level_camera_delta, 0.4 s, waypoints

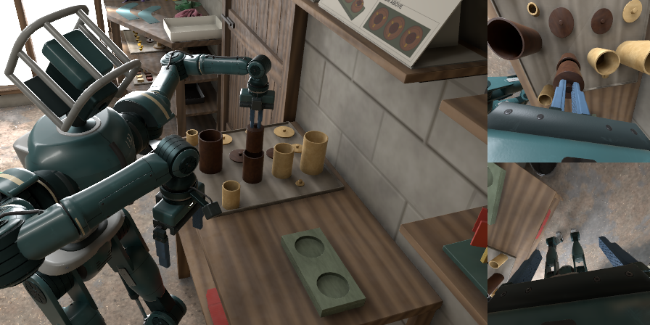R -98 667 652, 0 100 0, -45 0 -89, 110. L 72 790 1326, 0 100 1, 100 0 -8, 12. Base. Camera 1024, 2 58 81, 100 -4 0

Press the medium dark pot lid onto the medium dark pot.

R500500500 L499559500499500500488 B500500500
